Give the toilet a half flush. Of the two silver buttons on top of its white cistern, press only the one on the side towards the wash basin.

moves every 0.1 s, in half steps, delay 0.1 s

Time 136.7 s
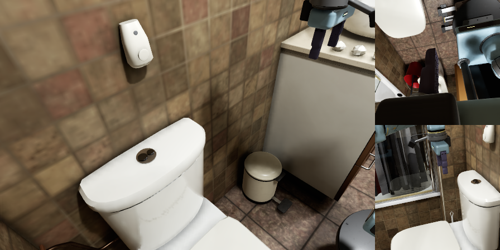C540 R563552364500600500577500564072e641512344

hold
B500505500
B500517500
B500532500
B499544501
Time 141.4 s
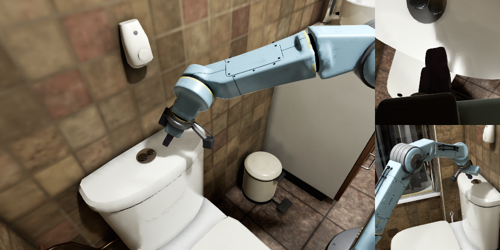C540 R476604361453587512525500597000e578540339

hold
R465512515
R432526528
R429544529
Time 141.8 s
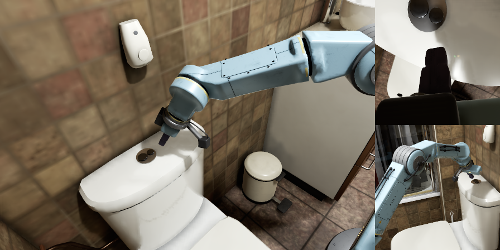C540 R469607364453587512525500597000e572548340

R448540520500500500500
R470534511
R489524505
R499520502
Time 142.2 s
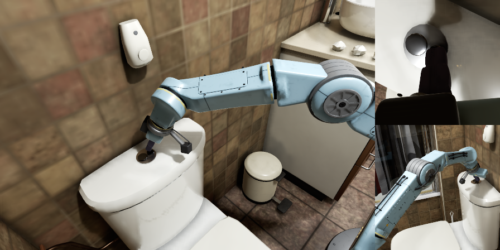C540 R461614366453587512525500597000e565559342

R502524501
R502526501
R500534500
R500534500
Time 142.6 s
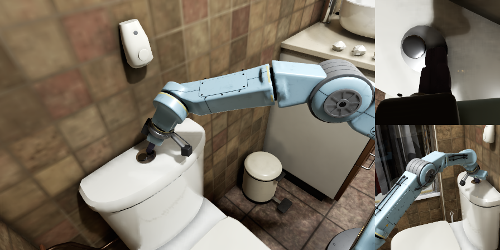C540 R461616366451586513525500597000e565559342

R500530500
R502514501
R502496501
R502478501
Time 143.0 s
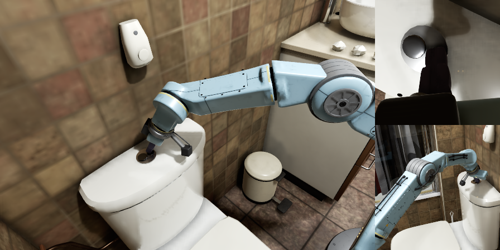C540 R461615366452587512525500597000e565559342

R500468500
R501474498
R501490498
hold
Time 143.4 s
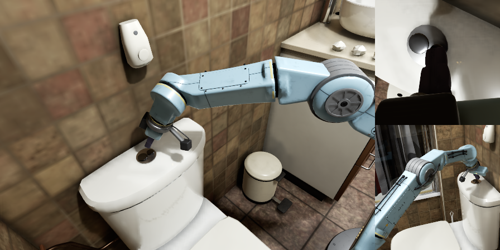C540 R462611366453587512525500597000e565558342

hold
R517478497500500500540
R536454491500500500540
R557434484500500500540
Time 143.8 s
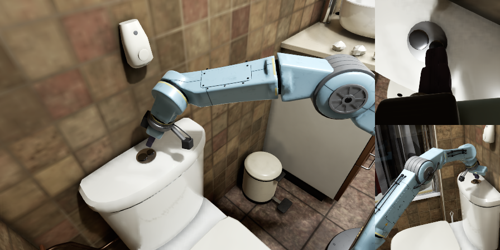C540 R465606365453587512525500597007e569552341

R572436480500500500540
R584438478500500500540
R584448478500500500539
R571464481
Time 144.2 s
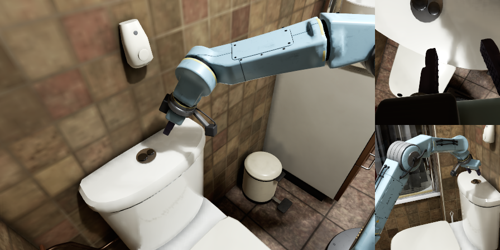C540 R482593361452587512526500597062e585533338

R553476486
R527488492
hold
R500502500
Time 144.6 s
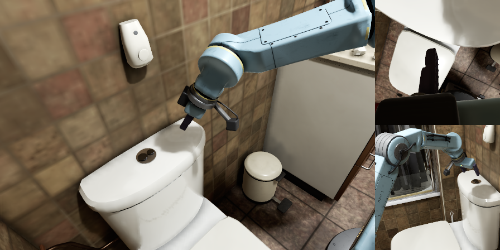C540 R489589359453587512526500597072e592527336

hold
hold
hold
hold
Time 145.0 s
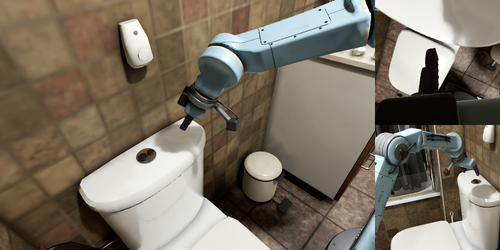C540 R489589359453587512526500597072e592527336

hold
hold
hold
hold
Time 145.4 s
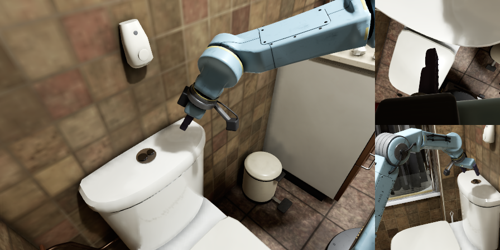C540 R489589359453587512526500597072e592527336

hold
hold
hold
hold
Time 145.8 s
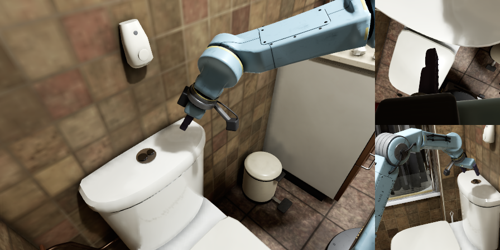C540 R489589359453587512526500597072e592527336

hold
hold
hold
hold
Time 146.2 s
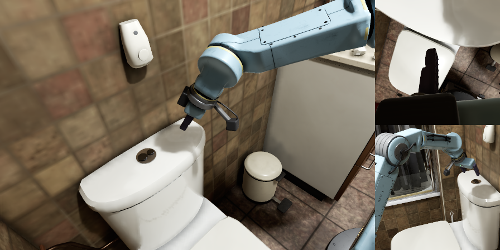C540 R489589359453587512526500597072e592527336

done
